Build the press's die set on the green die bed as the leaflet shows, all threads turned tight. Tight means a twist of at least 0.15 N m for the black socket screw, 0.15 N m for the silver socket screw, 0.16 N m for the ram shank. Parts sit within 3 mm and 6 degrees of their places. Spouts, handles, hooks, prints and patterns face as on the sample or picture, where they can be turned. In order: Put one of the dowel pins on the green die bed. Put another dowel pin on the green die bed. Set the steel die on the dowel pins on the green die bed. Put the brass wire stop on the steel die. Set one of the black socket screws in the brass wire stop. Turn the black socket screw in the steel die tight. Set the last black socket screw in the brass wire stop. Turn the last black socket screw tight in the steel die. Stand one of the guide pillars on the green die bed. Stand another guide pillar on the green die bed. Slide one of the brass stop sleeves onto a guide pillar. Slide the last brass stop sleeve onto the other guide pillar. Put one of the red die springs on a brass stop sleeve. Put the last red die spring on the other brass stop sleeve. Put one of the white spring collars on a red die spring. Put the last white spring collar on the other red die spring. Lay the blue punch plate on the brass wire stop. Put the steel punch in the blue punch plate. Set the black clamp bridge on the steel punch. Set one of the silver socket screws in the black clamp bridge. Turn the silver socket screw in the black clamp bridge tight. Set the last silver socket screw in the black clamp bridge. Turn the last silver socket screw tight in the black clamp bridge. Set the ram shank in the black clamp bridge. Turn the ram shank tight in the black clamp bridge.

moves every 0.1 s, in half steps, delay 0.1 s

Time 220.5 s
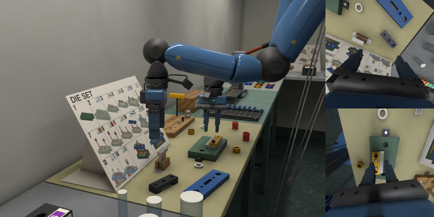C514 R544593528500600500401500514028e613536568 L497577472500600500489500401094e576528472

R472500611500446500500
R470508617500444500500
R470508617501444502500
R472508615501446502500
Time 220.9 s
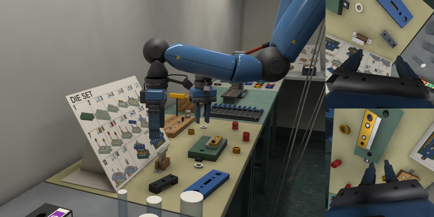C514 R538593552500600499404500473028e614537574 L497577472500600500489500401094e576528472

R472508615502446499500
R470508617503444501500
R470508617501446502500
R469508618501446502500
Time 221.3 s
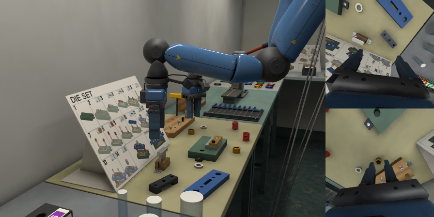C514 R532594578500600499423500436028e612536579 L497577472500600500489500401094e576528472

R469506615503446501500
R471508607503444501500
R475512590502446499500
R484516562502454499500
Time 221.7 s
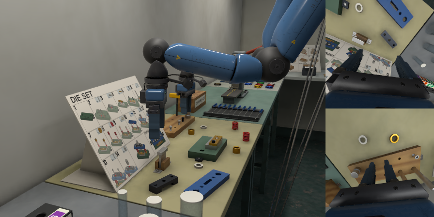C514 R526596602500600499456499410028e605534585 L497577472500600500489500401094e576528472

R490518534501464502500
R497512514501480502500
hold
hold
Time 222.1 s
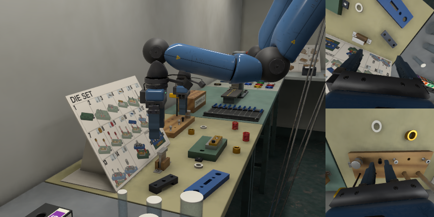C514 R524600609500600500477500403028e601532588 L497577472500600500489500401094e576528472

hold
hold
R499502498
hold
R500500500
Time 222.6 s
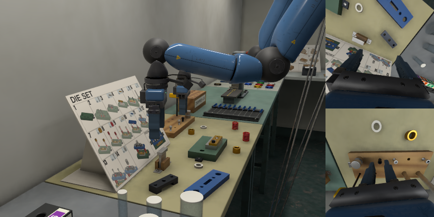C514 R524600609500600500477500403028e601532588 L497577472500600500489500401094e576528472

hold
R500500500
hold
R500506500
R500518500
R500526500
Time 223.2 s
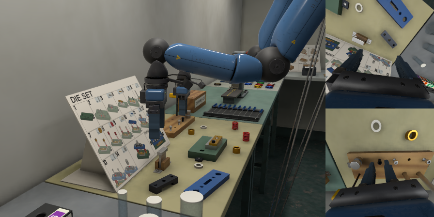C514 R523601609500600500477500403028e600532588 L497577472500600500489500401094e576528472

R500524500
R500516500500498500472
hold
R500500500
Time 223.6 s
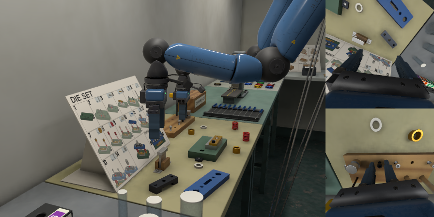C514 R523606609500600500478500403027e599532588 L497577472500600500489500401094e576528472

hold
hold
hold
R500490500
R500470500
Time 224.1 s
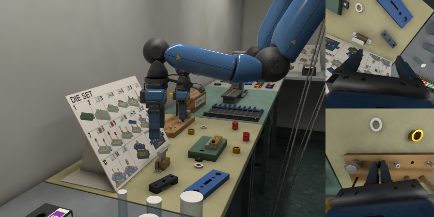C514 R523606609500600500478500403011e599532588 L497577472500600500489500401094e576528472

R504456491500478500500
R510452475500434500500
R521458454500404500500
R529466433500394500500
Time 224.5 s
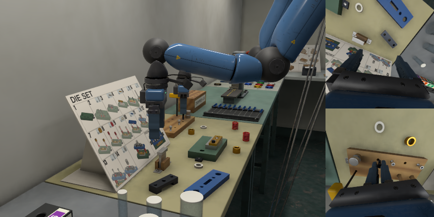C514 R524597606500600500501500400013e602533587 L497577472500600500489500401094e576528472

R533476419502392499500
R534482414500390500500
R534484414499390498500
R535486415499390498500
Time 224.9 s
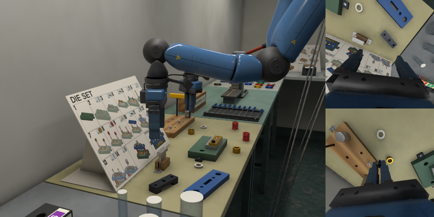C514 R531591589499600500575501434012e611536581 L497577472500600500489500401094e576528472

R535488415499390498500
R535490415500390500500
R534492414498390501500
R534496414499390498500
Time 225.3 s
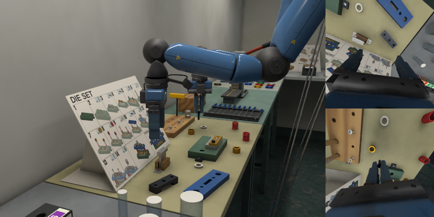C514 R539588570500600501599500512012e618537578 L497577472500600500489500401094e576528472

R535498415499390498500
R534498414497390499500
R534504414497390499500
R533510419500392500500
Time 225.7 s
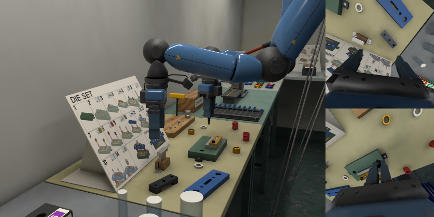C514 R547588551500600500556500583012e622538576 L497577472500600500489500401094e576528472

R526518435500398500500
R515528460497410499500
R506526482497436499500
R502512496500472500500
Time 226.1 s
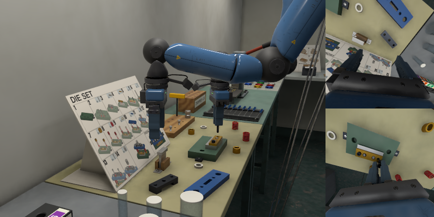C514 R552592537500600500482500598012e622538575 L497577472500600500489500401094e576528472

hold
hold
hold
R500500500
hold
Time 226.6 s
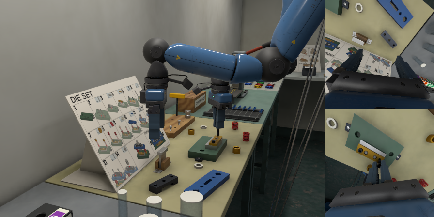C514 R553594536500600500470500595012e623538575 L497577472500600500489500401094e576528472

R499502498
hold
R500502500
R500506500
R500516500
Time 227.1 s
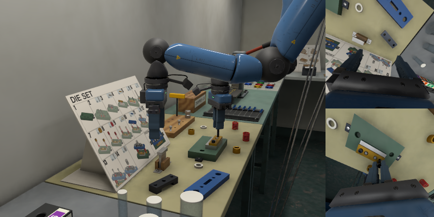C514 R552594536500600500470500595012e622538575 L497577472500600500489500401094e576528472

R501526502
R501534502
R503530501
hold
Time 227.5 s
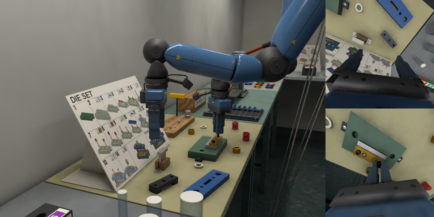C514 R553600536500600500470500595012e622538575 L497577472500600500489500401094e576528472

hold
hold
R500504500500546500500
R500504500500592500500
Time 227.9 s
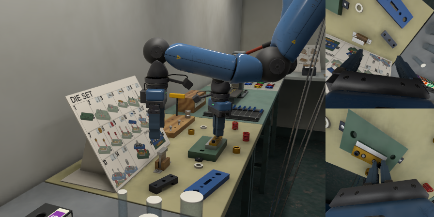C514 R553601536500600500470500595012e622538575 L497577472500600500489500401094e576528472

R500504500500608500500
R500504500500610500500
R500504500500612500500
R500504500500612500500
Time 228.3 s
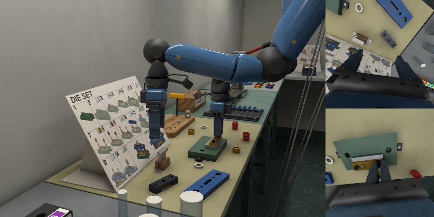C514 R553601536500600500544500590012e622538575 L497577472500600500489500401094e576528472

R500504500500610500500
R500504500500610500500
R500504500500612500500
R500504500500612500500
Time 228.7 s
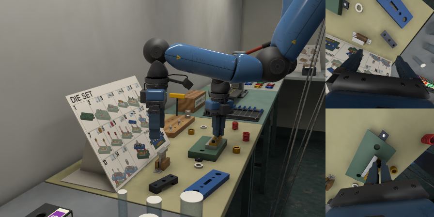C514 R553601536500600500596500527012e622538575 L497577472500600500489500401094e576528472

R500504500500610500500
R500504500500610500500
R500504500501612502500
R500504500501612502500
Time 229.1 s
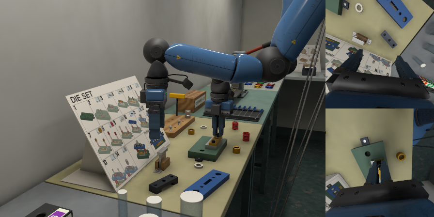C514 R553601536500600500584500446012e622538575 L497577472500600500489500401094e576528472

R501504502500610500500
R503504501500610500500
R502504499500610500500
R502504499500610500500
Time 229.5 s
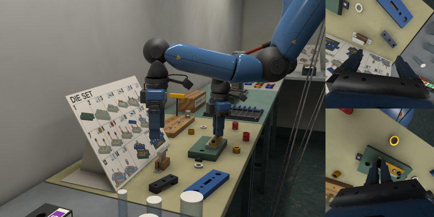C514 R553601536500600500516500401012e622538575 L497577472500600500489500401094e576528472

R502504499500612500500
R502504499498612501500
R502502499498610501500
R502502499500610500500
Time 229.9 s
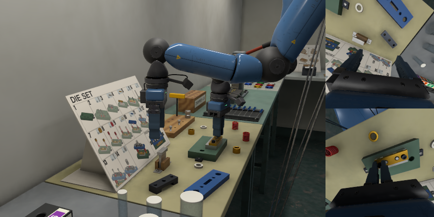C514 R553601536500600500437500423012e623538575 L497577472500600500489500401094e576528472

R502502499500610500500
R502502499498612501500
R502502499500612500500
R502502499500610500500
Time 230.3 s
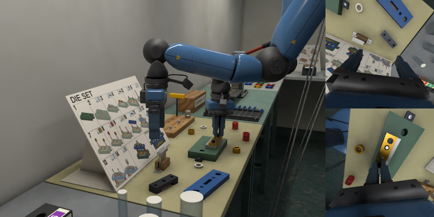C514 R553601536500600500400500496012e623538575 L497577472500600500489500401094e576528472

R502502499498610501500
R500502500498602501500
R500502500500564500500
R500502500500524500500
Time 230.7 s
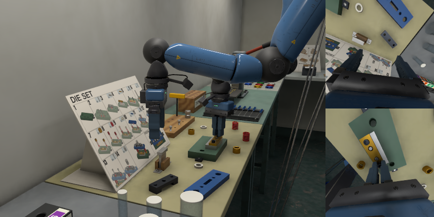C514 R553601536500600500428500570012e623538575 L497577472500600500489500401094e576528472

hold
hold
R500502500500486500510
R500502500500466500506
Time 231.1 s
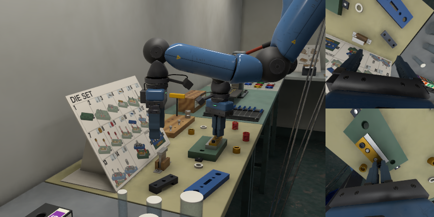C514 R553601536500600500436500577012e623538575 L497577472500600500489500401094e576528472

R500502500500434500500
R500502500500402500500
R502502499500386500500
R502500499500384500500
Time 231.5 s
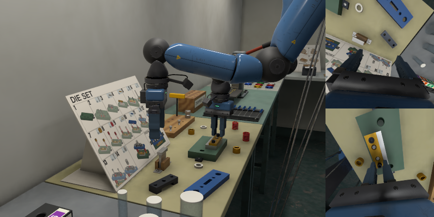C514 R553601536500600500407500538018e623538575 L497577472500600500489500401094e576528472

R500500500500384500500
R501500502500386500500
R501500502500386500500
R500500500500384500500
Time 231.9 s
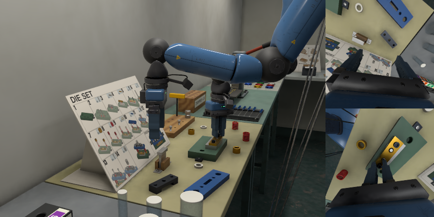C514 R553602536500600500412500452018e623538575 L497577472500600500489500401094e576528472

R500500500502384499500
R500500500502386499500
R500498500500384500500
R500498500500384500500
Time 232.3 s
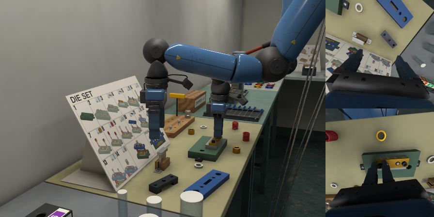C514 R553602536500600500482500402018e623538575 L497577472500600500489500401094e576528472

R500500500500384500500
R502500499500384500500
R500500500500386500500
R500500500500386500500
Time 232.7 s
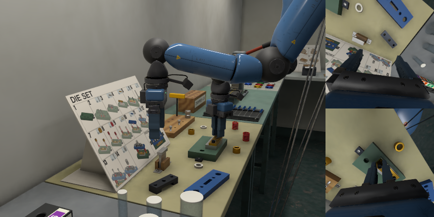C514 R553602536500600500565500424018e623538575 L497577472500600500489500401094e576528472

R500500500500384500500
R500500500500384500500
R500500500500386500500
R500500500500386500500
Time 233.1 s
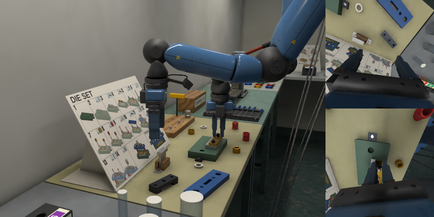C514 R553602536500600500600500503018e623538575 L497577472500600500489500401094e576528472

R500500500500384500500
R500498500500384500500
R500498500500386500500
R500500500500396500482
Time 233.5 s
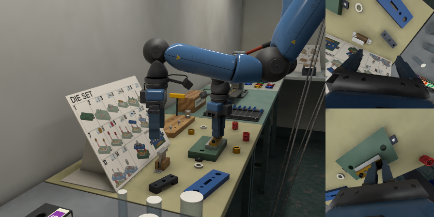C514 R553602536500600500561500579018e622538575 L497577472500600500489500401094e576528472

hold
R502500499500508500500
R502498499500564500500
R500498500500600500500
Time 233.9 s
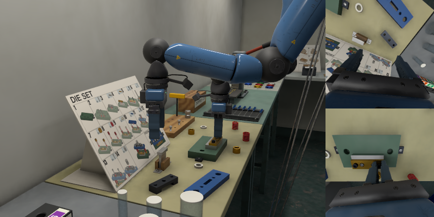C514 R553602536500600500526500597012e622538575 L497577472500600500489500401094e576528472

R500498500500612500500
R500498500501614502500
R500498500501616502500
R500498500500616500500
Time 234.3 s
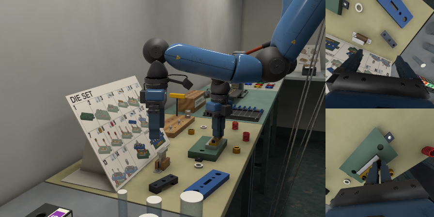C514 R553602536500600500588500548011e622538575 L497577472500600500489500401094e576528472

R502498499500616500500
R502498499500616500500
R500498500500616500500
R500498500500614500500
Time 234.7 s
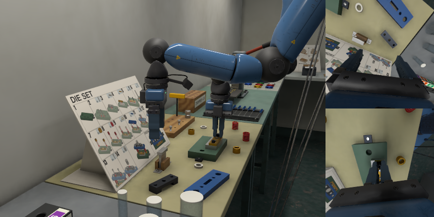C514 R553602536500600500592500461011e622538575 L497577472500600500489500401094e576528472

R500498500500614500500
R500498500500616500500
R500498500500616500500
R500498500502616499500
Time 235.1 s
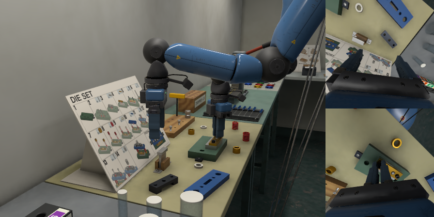C514 R553602536500600499529499404012e623538575 L497577472500600500489500401094e576528472

R500498500502616499500
R500498500502616499500
R500498500502616499500
R500498500502616499500
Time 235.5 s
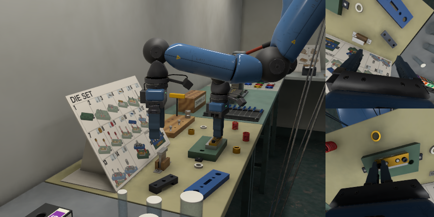C514 R553602536500600499444499417011e623538575 L497577472500600500489500401094e576528472

R500498500502614499500
R500498500503616501500
R500498500503616501500
R500498500502616499500
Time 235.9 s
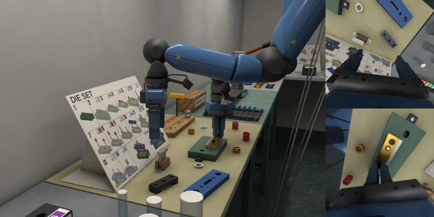C514 R553602536500600499400500491011e623538575 L497577472500600500489500401094e576528472

R500498500502616499500
R500498500500608500500
R500498500500566500500
R500498500500522500500
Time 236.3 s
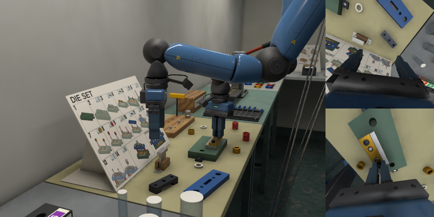C514 R553602536500600500429500570011e622538575 L497577472500600500489500401094e576528472

hold
hold
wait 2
R503496501
hold
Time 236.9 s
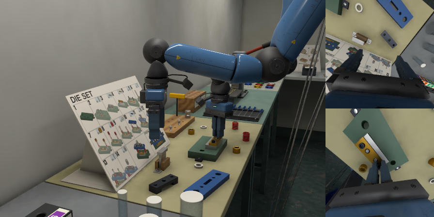C514 R553602536500600500436500577011e623538575 L497577472500600500489500401094e576528472

hold
hold
R501496502500488500510
R501496502500468500507
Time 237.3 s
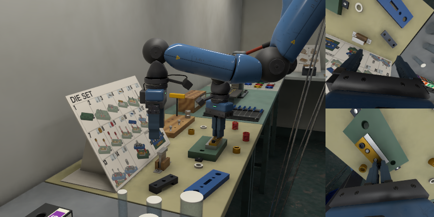C514 R553602536500600500435500576011e623538575 L497577472500600500489500401094e576528472

R501496502502434499500
R503496501502402499500
R502498499500386500500
R500500500500384500500
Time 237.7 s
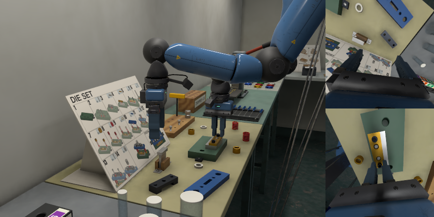C514 R553601536500600500404500528018e623538575 L497577472500600500489500401094e576528472

R500500500500384500500
R500500500500384500500
R500500500500386500500
R501500502500386500500
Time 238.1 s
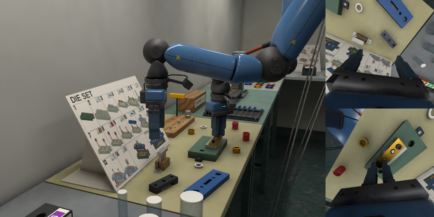C514 R553602536500600500418500442018e623538575 L497577472500600500489500401094e576528472

R501500502500384500500
R502500499500384500500
R502500499500384500500
R500500500500384500500
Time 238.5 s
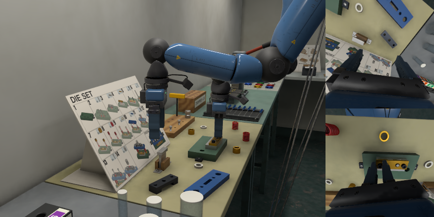C514 R553602536500600500493500400018e623538575 L497577472500600500489500401094e576528472

R500498500500386500500
R500498500500386500500
R500500500500384500500
R500500500500384500500
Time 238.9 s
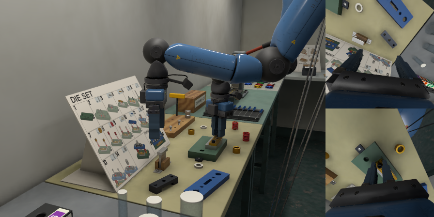C514 R553602536500600500573500431018e623538575 L497577472500600500489500401094e576528472

R500500500500384500500
R500498500500384500500
R500498500500386500500
R500500500500386500500
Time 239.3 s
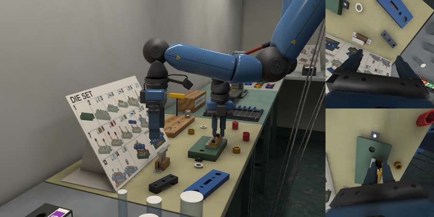C514 R553602536500600500599500514018e623538575 L497577472500600500489500401094e576528472

R500500500500384500500
R500500500500384500500
R500498500498384501500
R500498500498396501482
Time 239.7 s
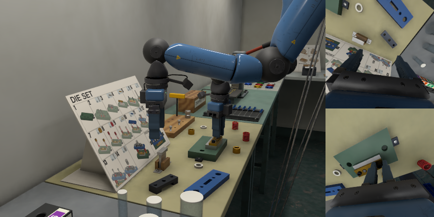C514 R553602536500600500552500586018e622538575 L497577472500600500489500401094e576528472

hold
R503500501500508500500
R503500501500564500500
R503500501502600499500
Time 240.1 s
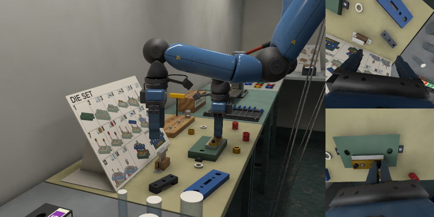C514 R553601536500600499532501595011e623538575 L497577472500600500489500401094e576528472

R503500501502614499500
R503500501500616500500
R503500501500614500500
R503500501500614500500
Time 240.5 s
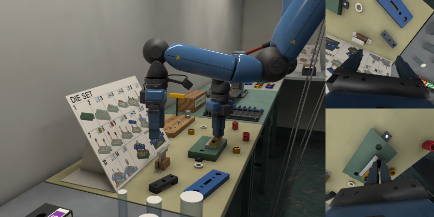C514 R553601536500600500593500537011e623538575 L497577472500600500489500401094e576528472

R503500501500616500500
R503500501500616500500
R503500501500616500500
R503500501500614500500
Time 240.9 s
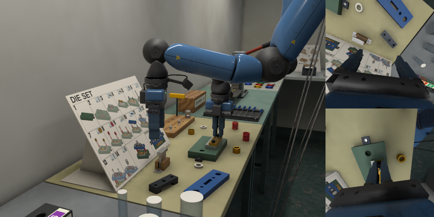C514 R553602536500600500588500452011e623538575 L497577472500600500489500401094e576528472

R503500501500614500500
R503500501500616500500
R503500501500616500500
R503500501500614500500
